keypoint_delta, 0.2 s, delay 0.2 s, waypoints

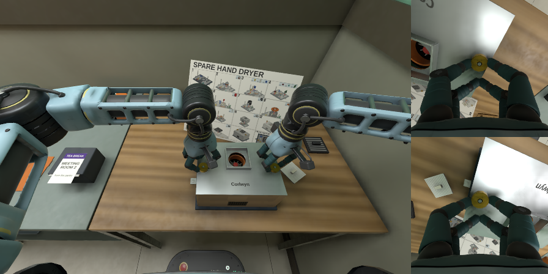R 204 435 257, -1 100 0, -95 -1 -31, 26, tips 17 -19 130, 19 22 131, -19 7 127, -19 -7 127. L -14 436 258, 0 100 0, -93 0 -36, 20, tips 21 18 130, 19 -19 131, -19 -4 126, -19 4 126. Base. Camera 1391, 0 78 63, 100 0 0

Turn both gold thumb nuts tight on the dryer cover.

R500500501519501503482500492t502491501i500508499m500520504r500480504 L501500500512501505485501494t498462476i499553447m500538461r500463462 B500500500
